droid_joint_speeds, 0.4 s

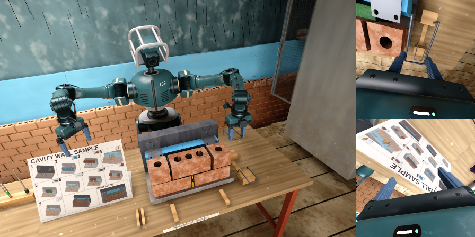R joints 120 53 -108 78 -74 99 -35, 510 -360 1044, 1 0 -100, 86 -52 1, 110. L joints 115 50 -114 71 106 -91 27, 538 376 991, 0 1 -100, -14 99 1, 53. Torso joints 327. Base. Camera 1251 33 1555, -86 8 -51, 14 99 -7

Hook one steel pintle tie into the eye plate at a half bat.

[0.00, 0.00, 0.00, 0.00, 0.00, 0.00, 0.01, 0.00, -0.08, -0.40, 0.14, -0.26, 0.07, -0.07, 0.16, 0.60, 0.000, 0.000, 0.000, 0.000]
